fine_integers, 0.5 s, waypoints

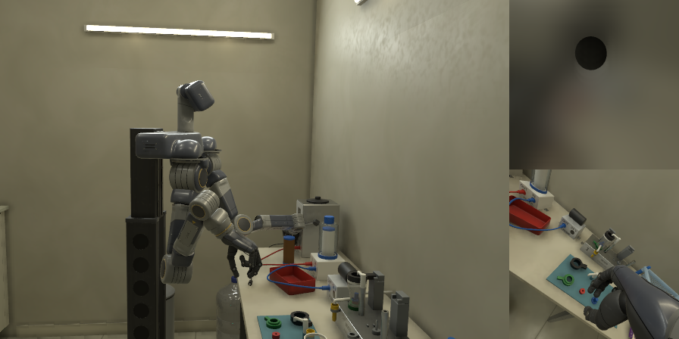R 271 -371 193, 1 0 -100, 99 16 1, 23, tips 15 28 124, 24 66 126, 7 66 125, -10 40 66, -21 40 59. L 481 489 48, 5 39 -92, 20 -90 -38, 9, tips 11 -35 124, 22 -57 126, 5 -60 125, -10 -43 56, -22 -42 51. Base. Camera 326 -1550 622, -2 99 -10, 100 3 2
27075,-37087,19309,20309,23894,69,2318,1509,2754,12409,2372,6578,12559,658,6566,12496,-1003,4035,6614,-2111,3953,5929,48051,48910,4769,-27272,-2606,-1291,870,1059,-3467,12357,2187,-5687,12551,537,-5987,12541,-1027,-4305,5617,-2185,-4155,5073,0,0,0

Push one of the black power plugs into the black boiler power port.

27273,-37100,19249,20262,24010,-6,2280,1510,2670,12413,2371,6590,12561,651,6546,12496,-1007,4034,6617,-2079,3951,5930,48457,48721,4569,-27353,-2432,-1453,414,1025,-3402,12362,2262,-5748,12524,549,-6043,12540,-969,-4183,5666,-2117,-4076,5141,38,-84,-7
